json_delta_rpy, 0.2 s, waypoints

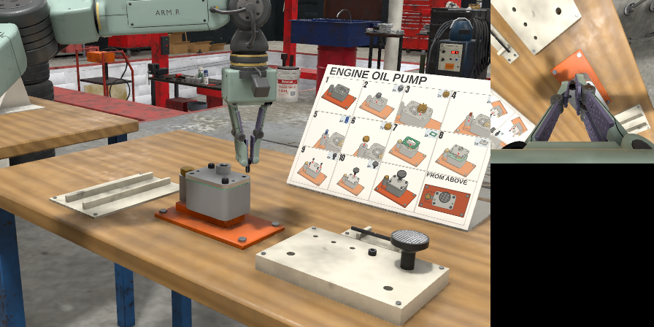R 748 175 155, 0 -1 -100, -99 17 -1, 9. Base. Camera 334 -716 420, 40 87 -28, 91 -41 1

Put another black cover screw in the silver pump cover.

{"arm": {"position": {"x": -25.0, "y": 37.7, "z": 10.0}, "rotation": {"roll": -0.1, "pitch": 0.5, "yaw": 23.0}, "grip": 0.00}}
